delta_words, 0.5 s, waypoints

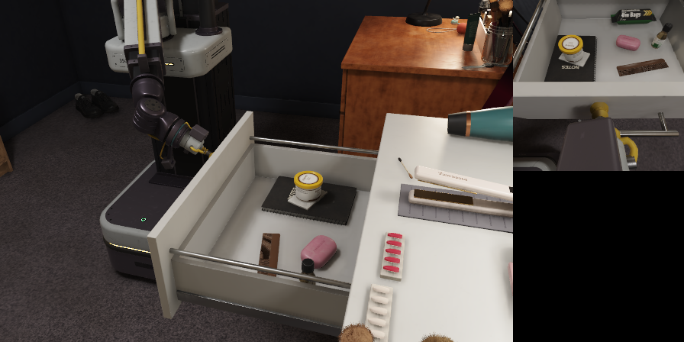R -108 546 939, 83 50 -26, -18 -20 -96, 40. Camera 687, -2 53 85, 100 4 0

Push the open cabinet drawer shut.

R right 112 near 34 tipaway 0
